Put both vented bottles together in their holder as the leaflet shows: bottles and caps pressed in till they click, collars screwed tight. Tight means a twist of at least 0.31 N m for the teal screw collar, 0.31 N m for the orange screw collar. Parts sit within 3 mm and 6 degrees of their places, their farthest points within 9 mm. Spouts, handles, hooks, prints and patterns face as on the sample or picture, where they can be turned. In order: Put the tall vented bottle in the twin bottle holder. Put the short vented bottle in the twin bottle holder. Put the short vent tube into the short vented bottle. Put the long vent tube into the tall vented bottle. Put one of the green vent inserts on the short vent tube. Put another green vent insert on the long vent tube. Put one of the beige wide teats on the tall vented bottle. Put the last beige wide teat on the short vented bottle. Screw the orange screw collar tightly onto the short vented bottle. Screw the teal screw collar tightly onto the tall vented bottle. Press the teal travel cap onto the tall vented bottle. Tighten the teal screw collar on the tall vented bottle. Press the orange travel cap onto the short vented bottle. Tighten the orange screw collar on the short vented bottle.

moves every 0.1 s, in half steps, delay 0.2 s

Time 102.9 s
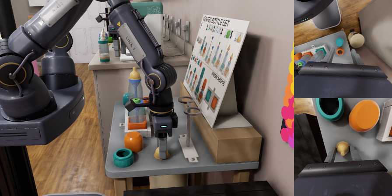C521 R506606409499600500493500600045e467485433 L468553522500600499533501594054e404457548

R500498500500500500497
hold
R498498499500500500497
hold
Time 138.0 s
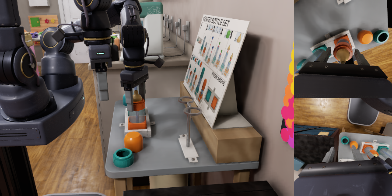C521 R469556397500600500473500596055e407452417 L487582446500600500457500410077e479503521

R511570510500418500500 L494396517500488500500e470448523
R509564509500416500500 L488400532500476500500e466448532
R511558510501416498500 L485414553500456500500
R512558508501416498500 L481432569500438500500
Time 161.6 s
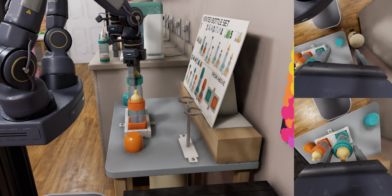C521 R485570474501600500513500599067e433462443 L468553523500600500533500594077e403457547

R499500497500446500500
R498500499500480500500
hold
hold
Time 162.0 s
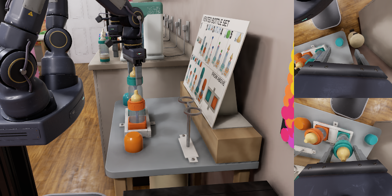C521 R485570474501600500458500591067e437462437 L468553523500600500533500594077e403457547

R498498499500500500497
hold
hold
R498500499500502500496
hold
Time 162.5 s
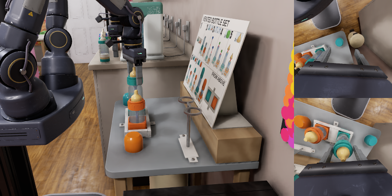C521 R485570474501600500456500590067e437462437 L468553523500600500533500594077e403457547

R496498498500500500500
hold
hold
R499500497500500500497
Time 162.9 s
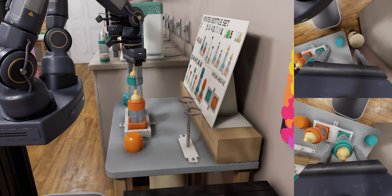C521 R485570474500600500457500590066e437462437 L468553523500600500533500594077e403457547

hold
R498500499500500500497
R498498499
R498498499500500500497
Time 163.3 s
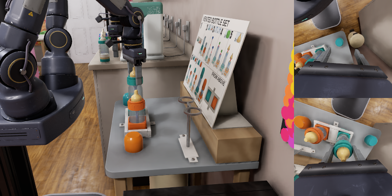C521 R485570474500600500457500590058e437462437 L468553523500600500533500594077e403457547

hold
R498500499500506500500
R498502499500542500500
R498504499500582500500
R498504499500602500500
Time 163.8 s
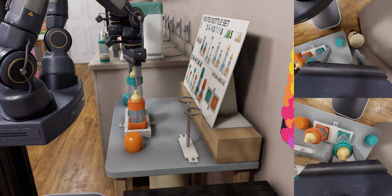C521 R485570474500600500461500592057e437462437 L467553523500600500533500594077e403457547

R498504499500606500500e471504544
R498504499500606500500
R498504499500608500500
R498504499500608500500
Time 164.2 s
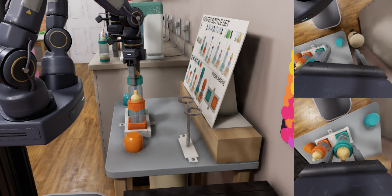C521 R485571474500600500531500595057e433462444 L468554523500600500533500594077e403457547

R498504499500610500496
R497504501501612498508
R497502501501608498500
R497502501500576500508
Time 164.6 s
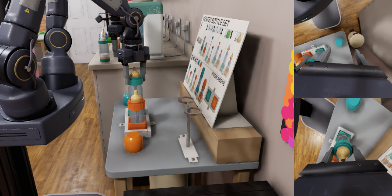C521 R485571474500600500586500550060e428464452 L468553523500600500533500594077e403457547

R498502499500534500497
hold
hold
R499502497501504498508
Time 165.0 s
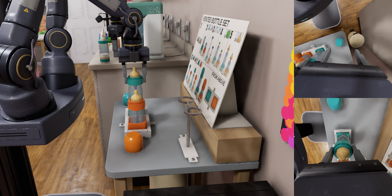C521 R485571475500600499599500512059e424466458 L468553523500600500533500594077e403457547

hold
hold
R498504499500506500490
R498506499
R498506499500508500500
R498506499500510500500
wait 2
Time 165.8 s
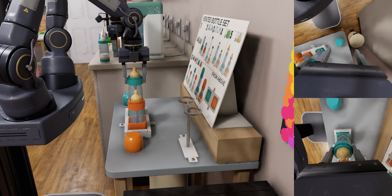C521 R485571474500600499599500511059e424466458 L467553523500600500533500594077e403457547

hold
R498506499500502500500
R498506499500498500500
R498506499500496500500
R498506499500494500500
hold
hold
hold
R498506499500494500509
R498506499500494500520
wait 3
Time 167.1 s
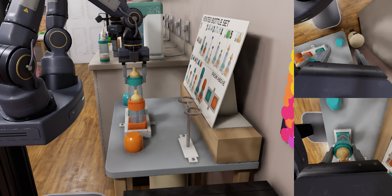C521 R485571474500600499599500511058e424466458 L467553523500600500533500594077e403457547

hold
hold
hold
hold
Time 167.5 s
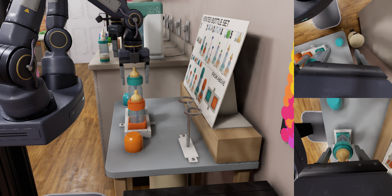C521 R485572475500600499599500513078e425466458 L468553523500600500533500594077e403457547

R498478499
R497456496 L499502497500500500494
R496438489500498500500 L501516494
R495436475500494500500 L504536491
R488444443500484500500 L510564485
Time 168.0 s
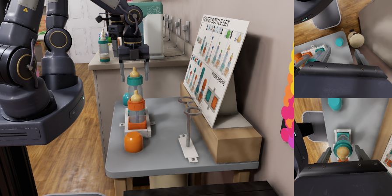C521 R485567475500600499599500513078e423464456 L468554523500600500533500594077e403457547

R482462411500474500500 L514584480e589528536
R479478395500462500500 L517596475
R476488387500454500500e484472411 L517600475
R475494385500448500500e485478405 L514600476
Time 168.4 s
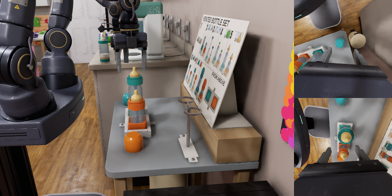C521 R483556464500600499597500524078e418458444 L470566520499600500533500594071e416461552

R474498382500446500500 L513594478
R477498385499446502500 L513570484
R476498387499444502500 L507548490
R476496387498444499500 L502524496
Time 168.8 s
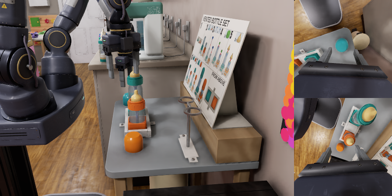C521 R478555440501600500582499557078e414453423 L473587515499600500533501594071e439471555

R475496385498446499500
R476494387499456502500
R478494393499462502500
R482494415498472499500
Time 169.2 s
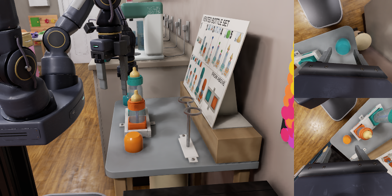C521 R474554420501600500557499582078e408453400 L475594514500600500533500594071e446474554

R487496442498484499500
R491496469
R496498489497498501500
hold
